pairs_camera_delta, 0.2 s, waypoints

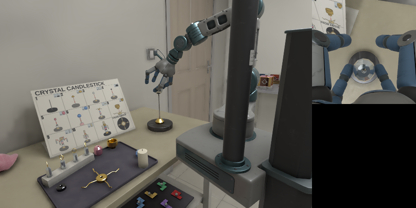R -7 -106 1007, -51 67 54, 86 31 41, 69, tips 0 -44 157, 42 0 157, 0 45 157, -44 0 157. Base. Camera 421, -4 -96 -28

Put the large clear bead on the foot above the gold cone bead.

position x=+1 y=+12 z=+3 grip=-3 index index_x=+0 index_y=+0 index_z=+0 middle middle_x=+0 middle_y=-3 middle_z=-1 ring ring_x=+3 ring_y=+0 ring_z=-1 | base forward=+0 left=+0 turn_left=+0.0
